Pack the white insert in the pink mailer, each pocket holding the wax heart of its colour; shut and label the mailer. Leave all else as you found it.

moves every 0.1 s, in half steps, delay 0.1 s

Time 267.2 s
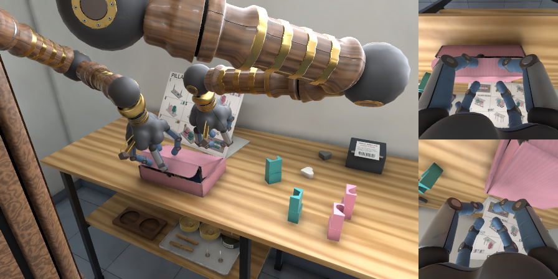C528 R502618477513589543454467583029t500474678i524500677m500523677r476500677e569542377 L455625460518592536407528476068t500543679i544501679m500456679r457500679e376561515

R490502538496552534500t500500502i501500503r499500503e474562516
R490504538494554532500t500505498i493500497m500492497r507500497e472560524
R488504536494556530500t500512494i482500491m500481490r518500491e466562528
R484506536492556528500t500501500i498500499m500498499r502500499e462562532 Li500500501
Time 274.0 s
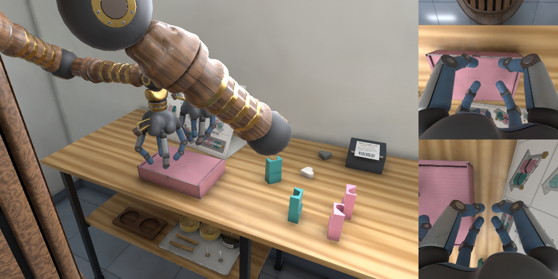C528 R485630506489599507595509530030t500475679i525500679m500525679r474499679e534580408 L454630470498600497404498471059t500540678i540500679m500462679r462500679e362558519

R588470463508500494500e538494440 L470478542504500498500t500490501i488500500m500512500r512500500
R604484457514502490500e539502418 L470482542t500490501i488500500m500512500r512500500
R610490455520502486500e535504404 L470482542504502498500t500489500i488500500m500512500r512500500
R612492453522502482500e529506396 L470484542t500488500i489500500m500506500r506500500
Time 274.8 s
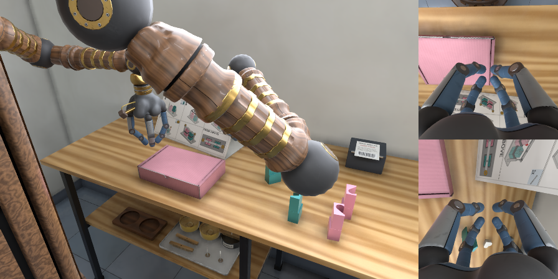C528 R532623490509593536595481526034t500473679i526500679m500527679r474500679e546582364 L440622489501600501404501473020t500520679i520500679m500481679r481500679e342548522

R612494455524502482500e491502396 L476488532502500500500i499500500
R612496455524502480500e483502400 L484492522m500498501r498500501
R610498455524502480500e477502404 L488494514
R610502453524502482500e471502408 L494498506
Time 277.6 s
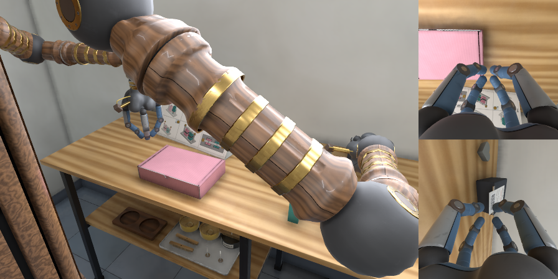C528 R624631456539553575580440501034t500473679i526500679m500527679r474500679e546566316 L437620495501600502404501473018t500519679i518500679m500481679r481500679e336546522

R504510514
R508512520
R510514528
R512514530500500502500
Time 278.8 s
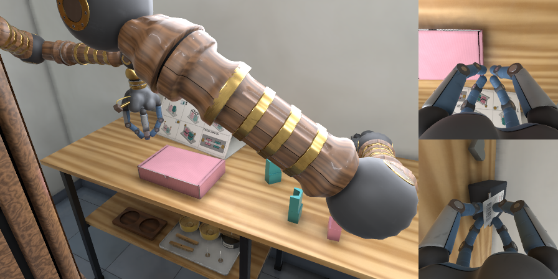C528 R630635469539554575580441501034t500473679i526500679m500527679r474500679e552566330 L437621495501600502404501473018t500519679i518500679m500481679r481500679e336546522

Rt500503500i497500500m500497500r503500500
R496496500t500505500i495500500m500495500r505500500
Rt500505500m500495500r506500500
Rt500505500i495500500m500494500r506500500
Rt500505500i495500500m500494500r506500500
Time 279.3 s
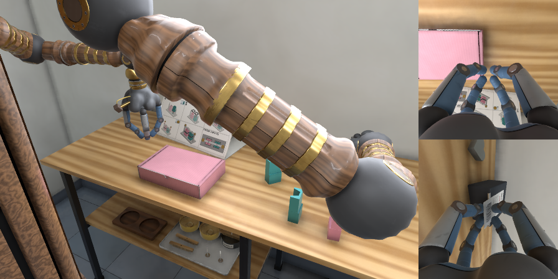C528 R630635469539554575580441501023t500479679i521500679m500522679r479500679e552566330 L437621495501600502404501473018t500519679i518500679m500481679r481500679e336546522

Rt500505500i495500500m500494500r506500500
Rt500505500i494500500m500494500r506500500
Rt500505500i494500500m500494500r506500500
Rt500506499i494500499m500494499r507500499
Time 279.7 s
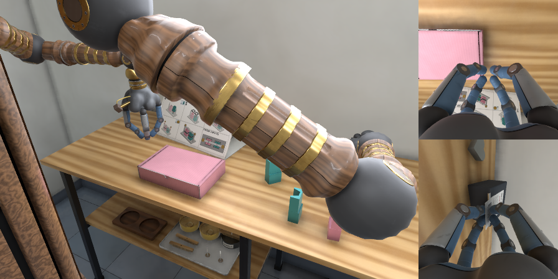C528 R630635469539554575580441501011t500485679i516500679m500516680r485500680e552566330 L437621495501600502404501473018t500519679i518500679m500481679r481500679e336546522

Rt500506499i494500499r507500499
Rt500501499i498499499
Rt500504497i494499496m499492496r508500495
Rt500507495i489499493m499488493r512500492
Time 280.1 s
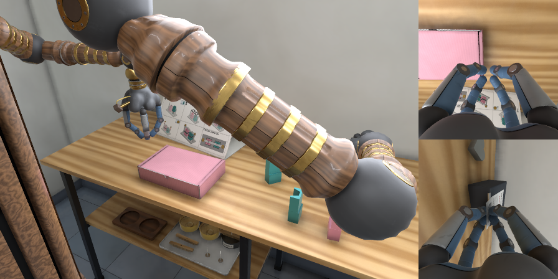C528 R630635469539553575580441501007t500487680i514501680m501514680r488500681e552566329 L437620495501600502404501473018t500519679i518500679m500481679r481500679e336546522

Rt500509495i486499492m499486492r514500491
Ri487499493
R496500498500500500500
hold
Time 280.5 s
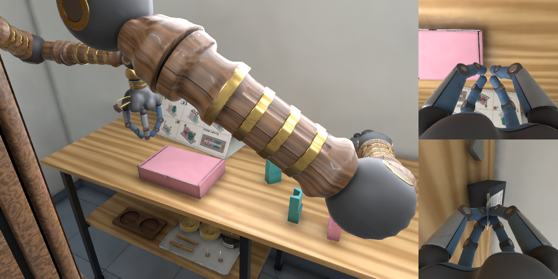C528 R630635469539553575580440501005t500489678i512501679m501513679r489501679e552566330 L437621495501600502404501473018t500519679i518500679m500481679r481500679e336546522

hold
R496498496
R494492494
R492484488
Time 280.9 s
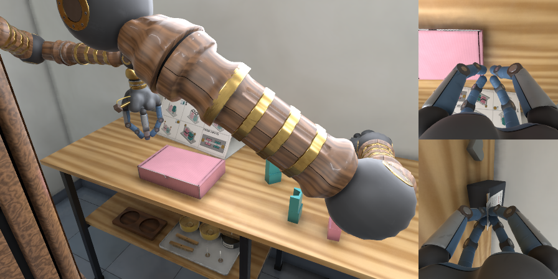C528 R630635469539553575580440501004t500489678i512501678m501512679r489501679e552566329 L437621495501600502404501473018t500519679i518500679m500481679r481500679e336546522

R488472480
R488460478t500504498i493500496m500491495r509499495
R486454476e496488472
R484450474e494484468
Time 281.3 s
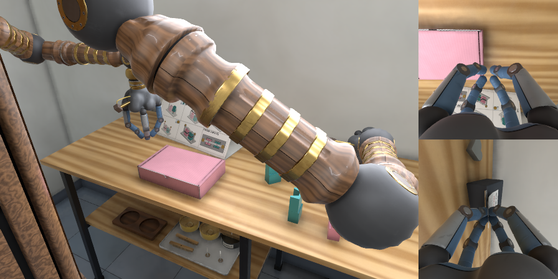C528 R628629465539553575580440500003t500489678i512500678m500512679r489500679e550565323 L437620494501600502404501473018t500519679i518500679m500481679r481500679e336546522

R482446472t500505497i492500495e496480466
R476442472498500500500t500506497i490500495m499490494r511499494e496476464
R466444474496496500500t500507496i489500494m499488493r512499493
R448450484494490500500
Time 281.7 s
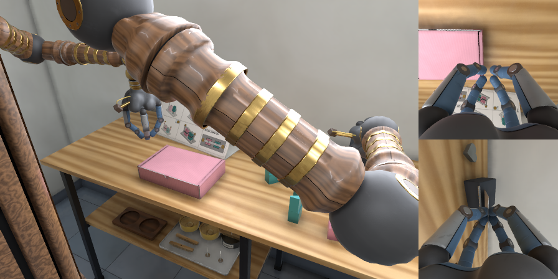C528 R624617459539554575580440501003t500489678i511500678m500512679r489500679e548561314 L437620495501600502404501473018t500519679i518500679m500481679r481500679e336545522

R432462493488484500500i489500493m500488493
R412476509484478500500e524448488
R398488519482474500500e534442500
R392494525482470502500
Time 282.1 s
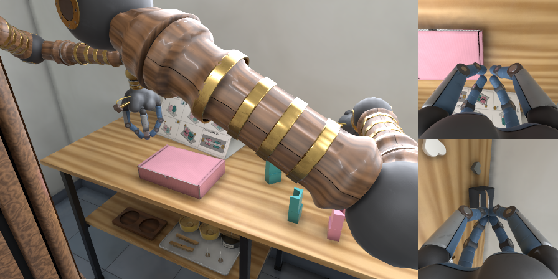C528 R608611458530561574579441517003t500489678i511500678m500511679r489500679e551551310 L437621495501600502404501473018t500519679i518500679m500481679r481500679e336546522

R392494525482468502500
R392494523484468502500m500489494
R390496523486468504500e540440530
R390496523488466504500i488500493e540442536
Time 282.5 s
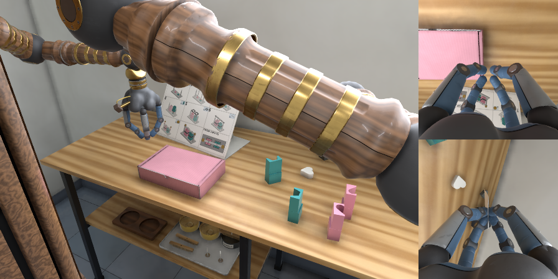C528 R584610463514570570573445541003t500489678i511500678m500511679r489500679e559540313 L437621495501600502404501473018t500519679i518500679m500481679r481500679e336546522

R390496521488464504500r512498493e538448542
R392496521490464504500e534458544
R390498519492466504500e530466546
R390498517494466506500e528470548
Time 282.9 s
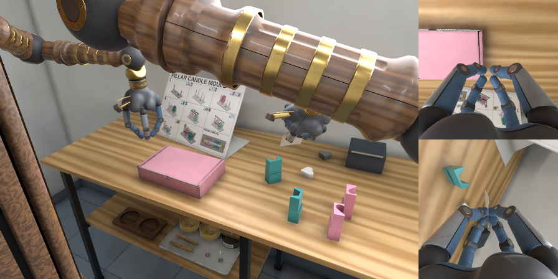C528 R561610467495575566561450562003t500489678i511500678m500511679r489500679e565531320 L437621495501600502404501473018t500519679i518500679m500481679r481500679e336545522

R390498515496464506500t500506497i490500494m500491495r510498494e526474548
R390498515498464506500t500507496i489500493m500490494r511498493
R390500513498466506500i488500493m500489494r512498493
R390500513500466506500
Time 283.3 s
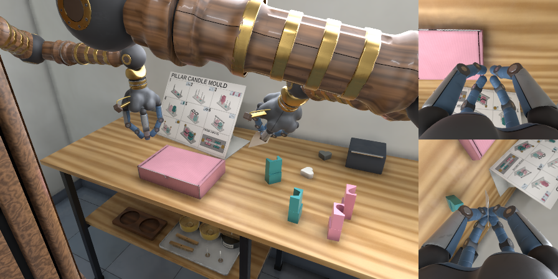C528 R537610470476576560545454577003t500489678i511500678m500511679r489500679e569528330 L437621495501600502404501473018t500519679i518500679m500481679r481500679e336546522

R392500511502466508500t500506497i490500494m500491495r510498495e512512552
R392502511504466508500t500507496i488500493m500490494r511498493e510516552
R390504511506466508500t500506497i489500494m500491495r510498494e506528552
R390504511508468510500t500505497i491500495m500493496r508498495e502536552
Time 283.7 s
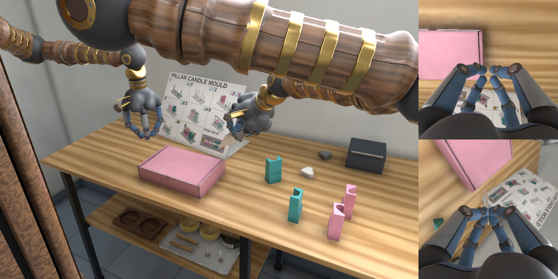C528 R510611473456573552524454585003t500489678i511500678m500511679r489500679e571532340 L437621495501600502404501473018t500519679i518500679m500481679r481500679e336545522

R392504509508468510500r508498496
R392504509510468510500i490500494m500492496r509498495
R394506509512470510500i491500495m500493497r508498496
R400508509512474510500e486554548
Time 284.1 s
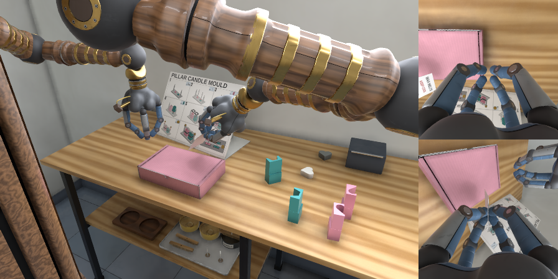C528 R486612475439566545507449586003t500489678i511500678m500511679r489500679e569542350 L437621495501600502404501473018t500519679i518500679m500481679r481500679e336546522

R412508507512476510500e486548544
R436506506508482506500i490501494m500493496r509498495e486542534
R460502504506490504500e490530520
R480498500
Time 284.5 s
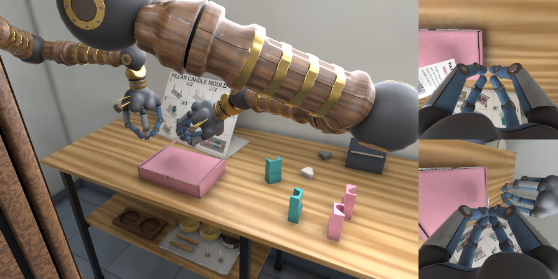C528 R472613476431560540499444583003t500489678i511500678m500511679r489500679e567550357 L437621495501600502404501473018t500519679i518500679m500481679r481500679e336546522

hold
hold
hold
R498500500
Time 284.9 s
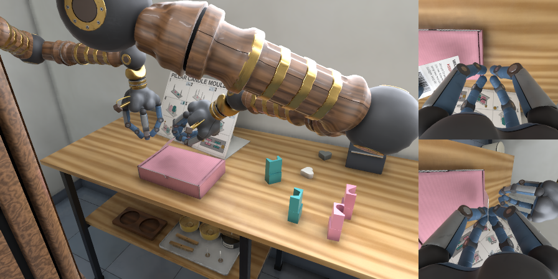C528 R470613476430559540499443582003t500489678i511500678m500511679r489500679e566551357 L437620495501600502404501473018t500519679i518500679m500481679r481500679e336546522

hold
Rm500494497r508498496
hold
Ri491500495m500491495
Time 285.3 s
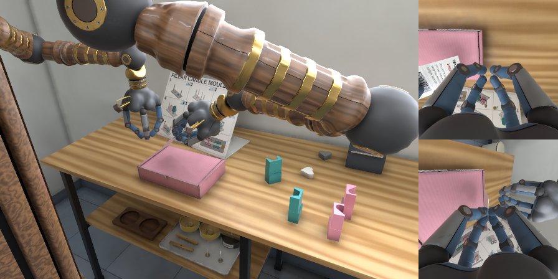C528 R470613476430559540499443582003t500489678i511500678m500511679r489500679e566551357 L437621495501600502404501473018t500519679i518500679m500481679r481500679e336546522

R500498498
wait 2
R498500498
hold
R498502498
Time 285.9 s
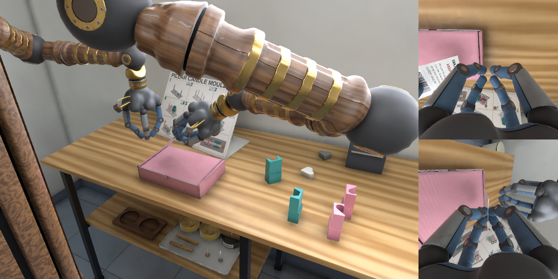C528 R471613476430559540499443582003t500488678i511500678m500511679r489500679e566551357 L437621495501600502404501473018t500519679i518500679m500481679r481500679e336546522

R498510498 L498498500
R500520496
R502532492
R506540490
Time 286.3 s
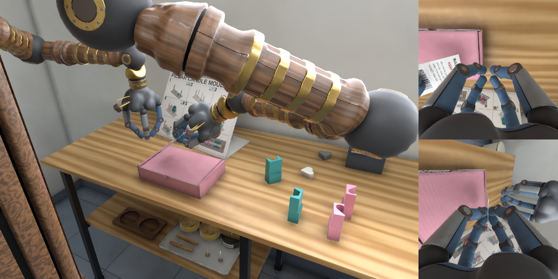C528 R471616476430559540499443582003t500488678i511500678m500511679r489500679e565553355 L437620495501600502404501473018t500519679i518500679m500481679r481500679e336546522

R506542492 L502500498500502498500
R508538492 L508504494
R510534490500500500500t500506497i491501495r507499496e490514494 L518510488
R512528490 L532516480
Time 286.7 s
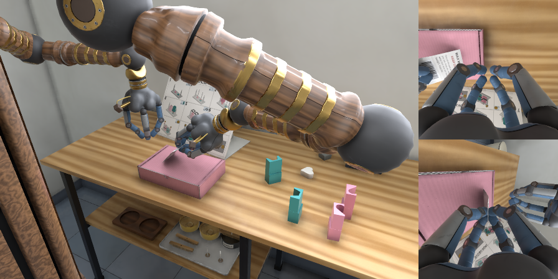C528 R473626474429559540499443582003t500489678i511500678m500511679r489500679e562558353 L439622494501600502404502473018t500519679i518500679m500481679r481500679e338547522

R514526492 L542522472
R512526490i492500496m499491495 L548526470e560518500
R512524490 L550528468
R510520492 L548526470
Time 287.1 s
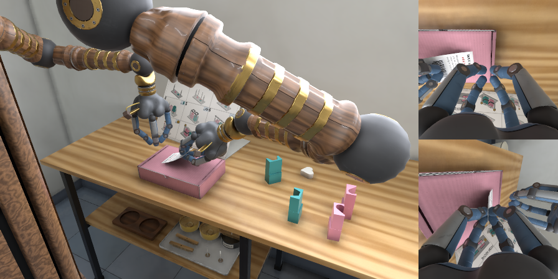C528 R477632472429559540499443582003t500489678i511500678m500511679r489500679e560561350 L450627488501600502404501474018t500519679i518500679m500481679r481500679e351551522

R506516494 L544526470
R504512496 L538526474
L532524480
R498500498 L524522484
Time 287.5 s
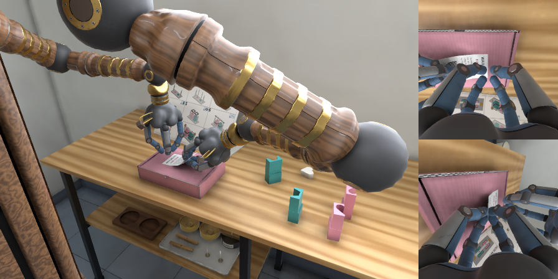C528 R478635471429559540499443582003t500489678i511500678m500511679r489500679e559562349 L459633483501600502404501473018t500519679i519500679m500481679r481500679e362556520

L516520488
L508518492
L504516496e508502498
L500512498
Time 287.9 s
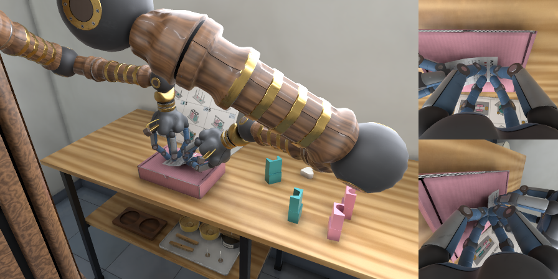C528 R478635471430559540499443582003t500489678i511500678m500511679r489500679e559562349 L462637481501600502404502473018t500519679i519500679m500481679r481500679e365558519

R498500500 L498508500
Rt500503498i496500497m500496497r503500498
Rt500501500i500501500m500499500r500500501 Li501499501
Rt500499500i501500500m500501500r499500500 Lt500501500
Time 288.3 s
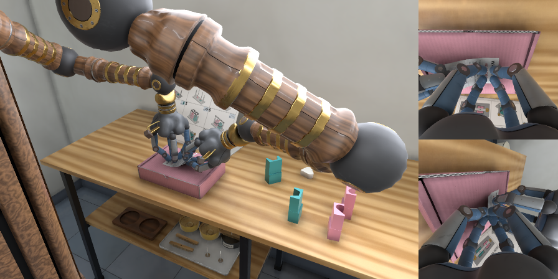C528 R478635471430559540499443582004t500488678i512500678m500512679r489500679e559562349 L462638481501600502404502474017t500518679i518500678m500482678r481500679e365558519

Rt500498500i502500500m500502500r498500500
Rt500497500i502500500r497500500 Li502499501
Rt500496500i503500500m500503500r496500500 Lm501498501
Rt500490500i507500500m500508500r489501500
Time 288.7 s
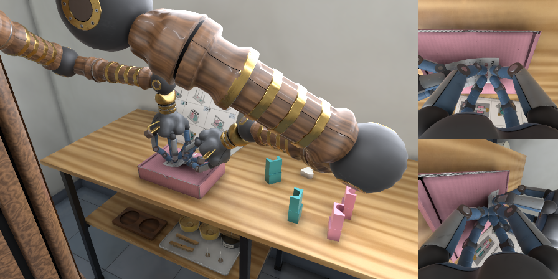C528 R478635471430559540499443582008t500487678i514500679m500514679r488499678e559562349 L462638481501600502404502474017t500519679i518501678m500482678r481500679e365558519

Rt500489501r487501500
Rt500488502r486502501 Li503499501
Rt500489503r486505503 Li503499501m500498501
Rt500490504r488506504 Lt500502501
